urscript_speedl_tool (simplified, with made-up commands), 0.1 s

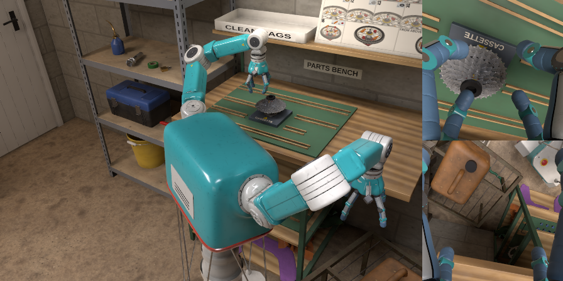R 377 821 850, 0 100 0, -44 0 90, 126, tips 0 -73 123, 72 0 123, 0 72 123, -72 0 123. L 144 757 1533, 0 100 1, -86 0 -50, 60, tips 0 37 123, 37 0 123, 0 -37 123, -37 0 123. Base. Camera 1824, -4 55 83, 100 7 0

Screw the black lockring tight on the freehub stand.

right: speedl(in_tool([0.000, 0.000, 0.000, 0.00, 0.00, 0.00]), a=5)
right: rq_move(0)
right: set_thumb([0.000, 0.000, 0.000])
right: set_index([0.000, 0.000, 0.000])
right: set_middle([0.000, 0.000, 0.000])
right: set_ring([0.000, 0.000, 0.000])
left: speedl(in_tool([0.010, 0.019, -0.010, 0.00, 0.00, 0.00]), a=5)
left: rq_move(134)
left: set_thumb([0.000, 0.000, 0.000])
left: set_index([0.000, 0.000, 0.000])
left: set_middle([0.000, 0.000, 0.000])
left: set_ring([0.000, 0.000, 0.000])
set_base([0.000, 0.000, 0.00])
